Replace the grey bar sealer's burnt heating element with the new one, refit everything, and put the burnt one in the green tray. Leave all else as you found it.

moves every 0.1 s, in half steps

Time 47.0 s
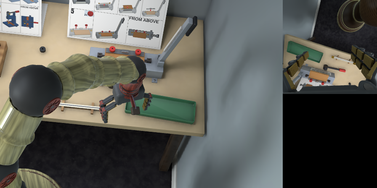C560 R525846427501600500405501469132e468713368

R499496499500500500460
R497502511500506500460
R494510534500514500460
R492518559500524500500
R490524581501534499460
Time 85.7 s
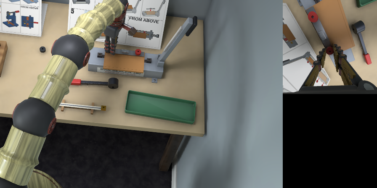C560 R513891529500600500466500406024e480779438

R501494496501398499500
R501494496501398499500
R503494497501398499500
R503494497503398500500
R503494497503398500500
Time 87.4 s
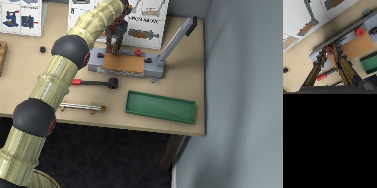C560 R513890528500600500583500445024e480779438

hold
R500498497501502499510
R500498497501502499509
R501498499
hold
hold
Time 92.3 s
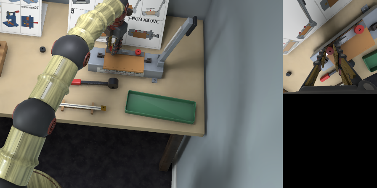C560 R513891528500600500581500441023e480780438

hold
hold
hold
R500474494501510499500
R500456489501524499500
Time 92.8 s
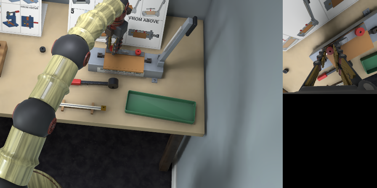C560 R513890528500600500583500443023e480778437

R496452467500546500500
R488466443499564501500
R487482431497578500500
R487496431497586500500
R487508434499588501500
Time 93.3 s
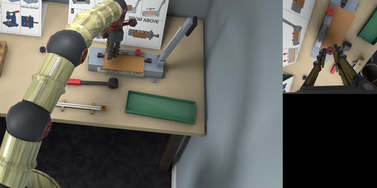C560 R511882516500600501540501409023e478762429

R490512436500588500500
R491512438497588500500
R490514439497588500500
R490516442497588500500
R490520442500588500500
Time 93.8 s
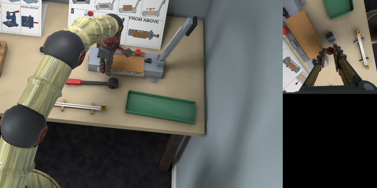C560 R509888498500600500452500413023e477754422

R491526443500588500500
R490532445500588500500
R491542449497586500500
R493550453497584500500
R494552466500572500500
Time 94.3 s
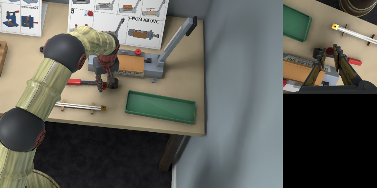C560 R506899485500600500403500476023e478754419

R494550477500556500500
R497538489500534500500
R500524494500516500500
R500510497
R499506496501502499500
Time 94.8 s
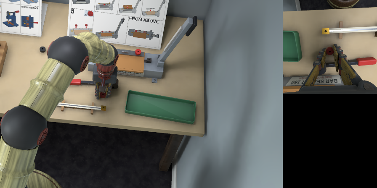C560 R506909482500600500400500505023e480759421

hold
hold
hold
R499496499500500500504
hold
hold
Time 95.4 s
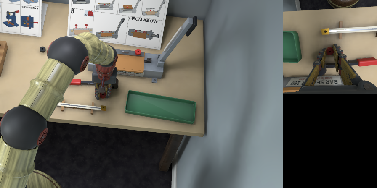C560 R506910482500600500400500506022e479759421

hold
hold
R499498499
Re507506513
hold
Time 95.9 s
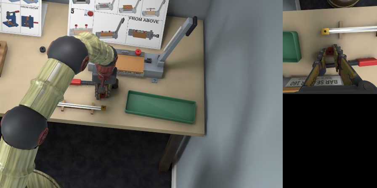C560 R506910482500600500400500506023e480759422

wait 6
R500498497
R500500497
hold
hold
R497498497500500500515
hold
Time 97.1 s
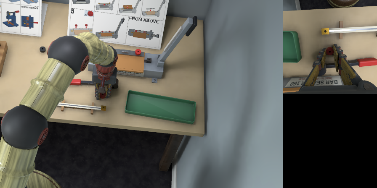C560 R506910482500600500400500506023e480759422

hold
hold
hold
hold
hold
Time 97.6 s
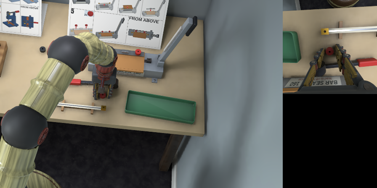C560 R506910482500600500400500506038e480759422

hold
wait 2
R500472497500504500500
R503446500500510500500
R509420511500526500500
R514410520500544500500
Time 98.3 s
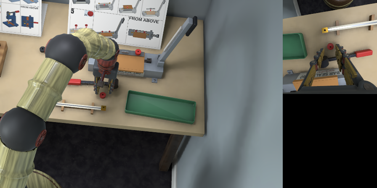C560 R507898484500600500402500520038e479753419

R530412538500558500500
R544426555500568500500
R551444568499572501500
R557460573499576501500
R561472578500578500500
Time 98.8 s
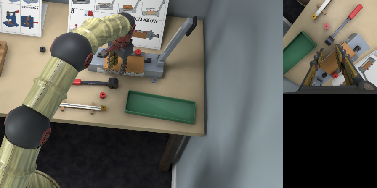C560 R519883498500600500430500571038e482754421

R561478578501576499500
R561484578501572499500
R561490578501568499500
R555498572501558499500
R548508562501548499500
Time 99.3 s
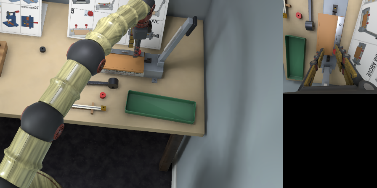C560 R537880522499600499493501600038e491776432

R533518541501532499500
R517526520501518499500
R504514504503508497500
R500502497
hold
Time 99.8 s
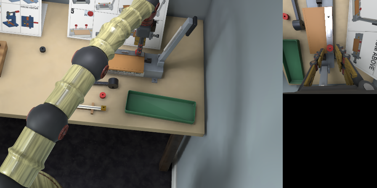C560 R541885527500600500506500600038e494790436

hold
hold
hold
R497506497
R497518497
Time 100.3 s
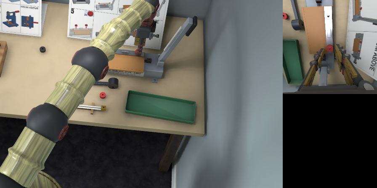C560 R541886527500600500505500600038e494791436

R497522494
R499516496
R499510496
R497508494
R497504494
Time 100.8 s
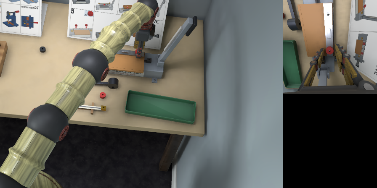C560 R541891527500600500505500600038e494794437

R497502494
hold
hold
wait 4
R496494493
hold
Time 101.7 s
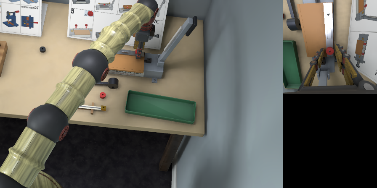C560 R541892527500600500505500600038e494794436

hold
hold
hold
R499496496500500500480
hold
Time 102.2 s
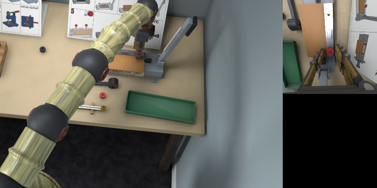C560 R541892527500600500505500600038e494794436

hold
hold
hold
hold
hold
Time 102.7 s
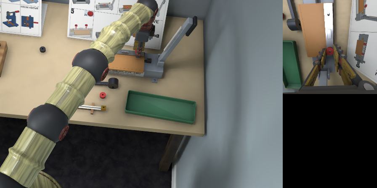C560 R541892527500600500505500600024e494794437

hold
hold
hold
R497494494500500500492
hold
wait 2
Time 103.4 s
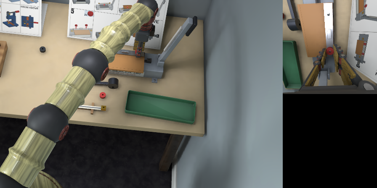C560 R541892527500600500506500600023e494794436

hold
hold
R497494494501454501500
R497494494501410501500
R499494496501394501500
R497494494500392500500
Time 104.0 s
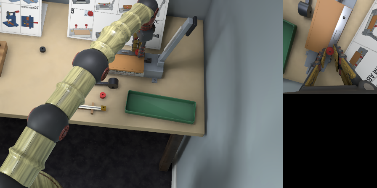C560 R541892527500600500464500593023e494794437

R497494494503392500500
R497494494503394500500
R497494494500394500500
R497494494500392500500
R497494494500392500500
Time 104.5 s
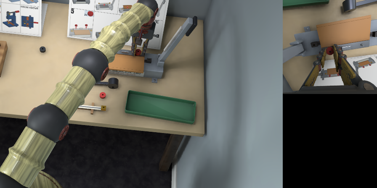C560 R541892527500600500400500508023e494794436

R497494494500394500500
R497494494500394500500
R497494494500392500500
R497494494500392500500
R497494494501394501500
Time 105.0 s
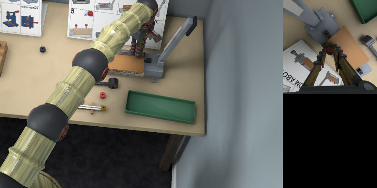C560 R541892527500600500441500419023e494794437

R499494493501394501500
R499494493501392499500
R499494493501392499500
R497494494501394499500
R499494493503394500500
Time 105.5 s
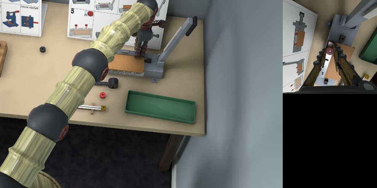C560 R540892527500600500537500407023e494794437

R499494493503400500500
R500494494501438501500
R499494496500478500500
hold
hold
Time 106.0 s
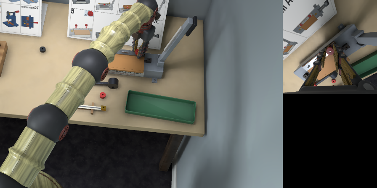C560 R540892527500600500576500435023e494794437

hold
R500494494501502499510
hold
hold
R499494496500500500500
hold
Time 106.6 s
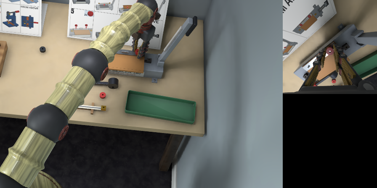C560 R541891527500600500576500435027e494794437

hold
R497498494500508500500
R497496494500546500500
R497496494500588500500
R497496497500606500500
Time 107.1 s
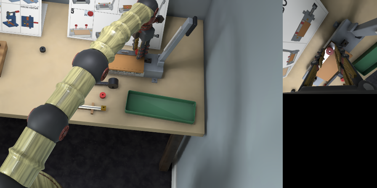C560 R541891527500600500549500413033e494794437

R497496497500610500500
R499494496499610499500
R499494496499610499500
R499496496500610500500
R497496494500610500500
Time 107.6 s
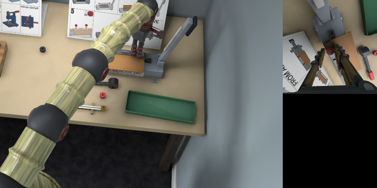C560 R541891527500600500450500414033e494794437

R499496493500610500500
R499494496499608499500
R499494496497608500500
R497496494500610500500
R499498493500610500500
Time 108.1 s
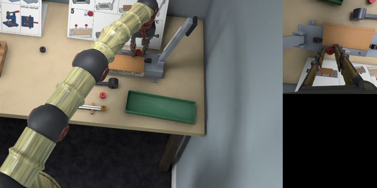C560 R541892527500600500400500500033e494794437

R497494494500610500500
R497494494500610500500
R499494496500610500500
R497496494500610500500
R497496494500610500500
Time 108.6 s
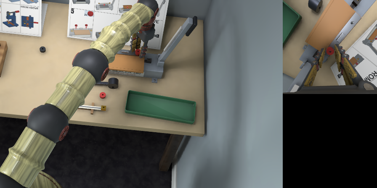C560 R541892527500600500449500586033e494794436

R497494494500610500500
R497494494500610500500
R497496494499610501500
R496496496499610501500
R497496497499608499500
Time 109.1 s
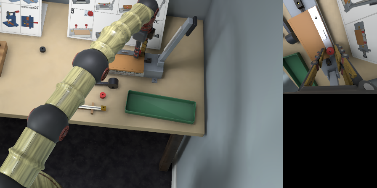C560 R541892527499600500540500592033e494794436

R497494497499608499500
R497496494500610500500
R497496494500610500500
R499494496500610500500
R497494497500602500500
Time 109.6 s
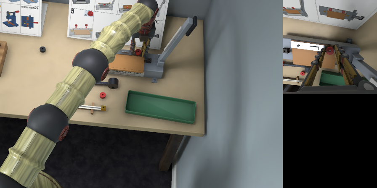C560 R541892527499600500600501502033e494794437

R497496497500564500500
hold
hold
R497494494501500499484
hold
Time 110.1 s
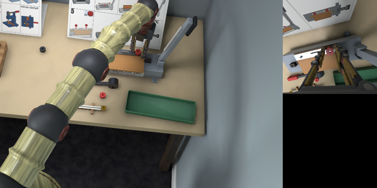C560 R541892527500600500596500474033e494793436

hold
hold
hold
R499496496
hold
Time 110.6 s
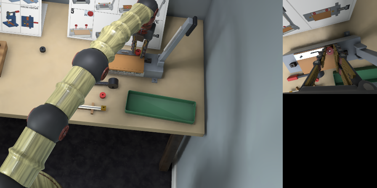C560 R541892527500600501596500474024e494793436

hold
hold
R499496496500500500490
R499496496500492500500
R499496496500454500500
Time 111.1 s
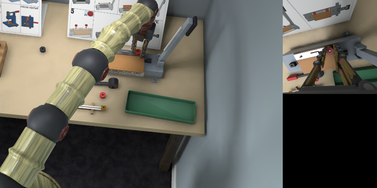C560 R541892527500600500597500476024e494794436

R497496494500412500500
R497496494500394500500
R497496494503390500500
R497496494503390500500
R497496494500390500500
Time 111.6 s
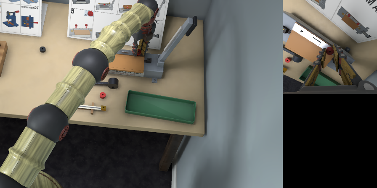C560 R541892527500600500583500556023e494793436

R497494494500390500500
R497494494500390500500
R497494494501390501500
R497496494501390501500
R499494493501390501500
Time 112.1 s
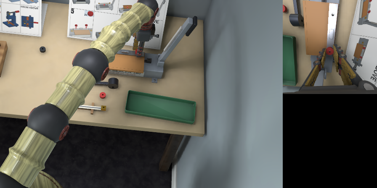C560 R541891527500600500493500600023e494794437

R499494493503390500500
R499494493503392500500
R499494493500392500500
R499494493500390500500
R499494493500390500500
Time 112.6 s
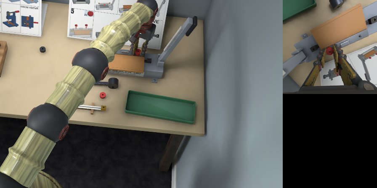C560 R541891527500600500411500545023e494793436

R500494494500390500500
R500494494500390500500
R500494494500390500500
R500494494500390500500
R499494496501390501500
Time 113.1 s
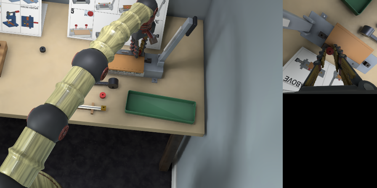C560 R541891527500600500422500437023e494794437

R499494496501390501500
R499494496501390499500
R499494496501390499500
R499494496501390499500
R499494496503390500500
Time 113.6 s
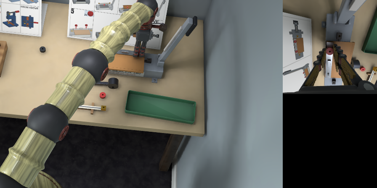C560 R541891527500600499515499401023e494794437

R499494496503390500500
R499494496503398500500
R499496496503438500500
R499496496501478501500
hold
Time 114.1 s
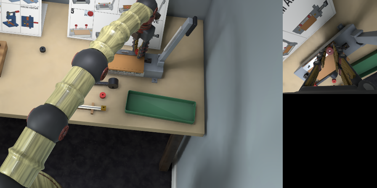C560 R541891527500600500575499434023e494794437

hold
R499496496501500501510
hold
hold
hold
hold
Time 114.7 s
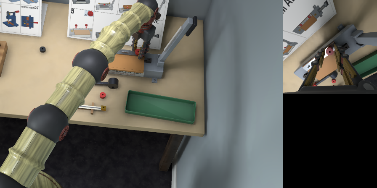C560 R541891527500600500575500434033e494794437

hold
R496494496500508500500
R496494496500546500500
R497496494500588500500
R499496496500606500500
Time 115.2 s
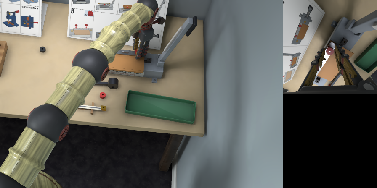C560 R541891527499600500540500408033e494794437

R499494496499610499500
R499494496499610499500
R499496496500610500500
R499496496500610500500
R499496496499610499500
